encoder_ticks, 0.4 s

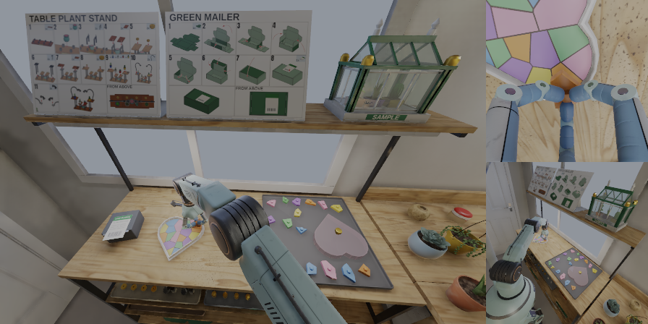R joints -42 64 48 -4 65 83, 498 462 44, 0 -1 -100, 78 -63 0, 9, tips 0 -12 132, 11 6 132, -11 6 132. Torso joints 313. Base. Camera 57 215 722, 81 5 -58, 6 -100 0
1566,2773,2599,2004,2783,2988,9,0,-12,132,11,6,132,-11,6,132,313,0,0,2048

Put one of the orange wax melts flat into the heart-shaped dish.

1564,2778,2606,2004,2771,2991,0,0,-7,129,3,3,127,-3,2,126,313,0,0,2048
